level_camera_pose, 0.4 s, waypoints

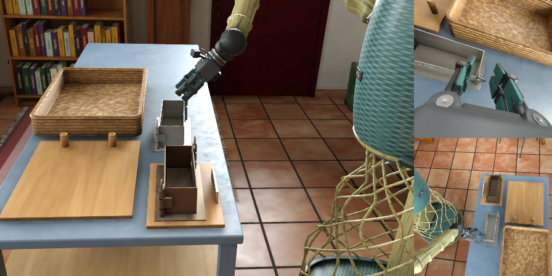R -56 529 1386, -67 74 -1, -5 -3 100, 42. Camera 1459, 2 45 89, 100 -4 0
R486632596433574499495497600042

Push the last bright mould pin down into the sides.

R494619597433574499495497600095
